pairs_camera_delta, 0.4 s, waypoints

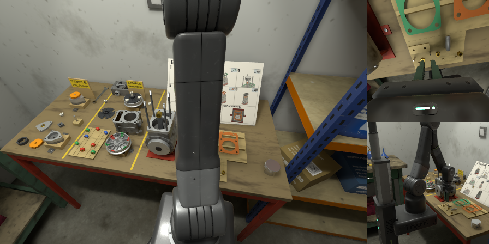R 69 150 726, -2 74 67, 96 19 -19, 16. Base. Head 9 46. Camera 1517, 0 -70 -72

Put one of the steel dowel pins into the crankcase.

position x=+12 y=+18 z=+35 rotation rx=-10.6 ry=+1.8 rz=+7.1 | base forward=+0 left=+0 turn_left=+0.0 | head pan=-0.2 tilt=-0.1
